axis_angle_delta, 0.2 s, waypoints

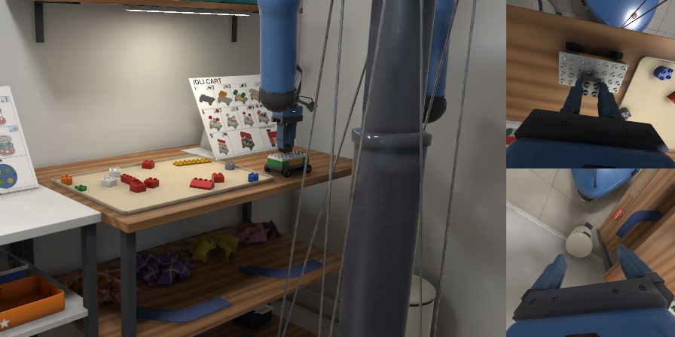R 325 -303 115, 0 0 -100, 34 94 0, 94. L 449 9 91, 0 0 -100, -40 91 0, 30. Base. Camera -1282 786 487, 90 -35 -25, -35 -94 4

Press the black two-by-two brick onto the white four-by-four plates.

right position: 0.0 0.0 0.0
left position: 0.0 0.0 0.0; rotation: -0.89 -0.28 0.36 0.1; gripper: 0.0
